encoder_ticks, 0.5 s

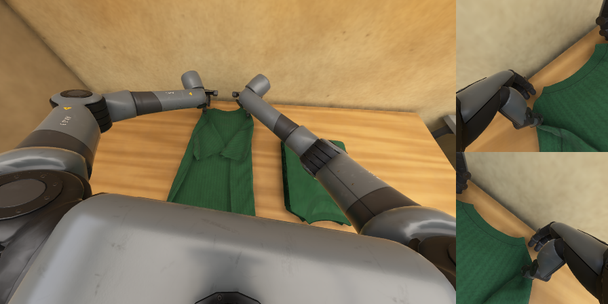R joints 51 9 -50 55 25 -63 46, 690 -4 41, -14 -1 -99, 99 8 -14, 44, tips 17 16 123, 26 77 124, 6 77 124, -15 77 121. L joints 57 50 -79 80 49 -50 64, 675 217 40, -15 -1 -99, -99 -8 15, 44, tips 17 -16 124, 26 -77 125, 6 -77 124, -15 -77 121. Torso joints 706. Base. Head 9 62. Camera 114 10 642, 46 7 -88, 16 -99 0
2628,2155,1484,2677,2329,1336,2570,44,17,16,123,26,77,124,6,77,124,-15,77,121,2698,2613,1148,2955,2600,1484,2771,44,17,-16,124,26,-77,125,6,-77,124,-15,-77,121,706,0,0,2048,2150,2754

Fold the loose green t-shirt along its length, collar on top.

2604,2184,1492,2754,2294,1320,2591,44,17,16,123,26,77,124,6,77,124,-15,77,120,2689,2650,1160,3012,2542,1481,2813,44,17,-16,123,27,-78,125,6,-78,124,-15,-77,120,706,0,0,2048,2150,2754
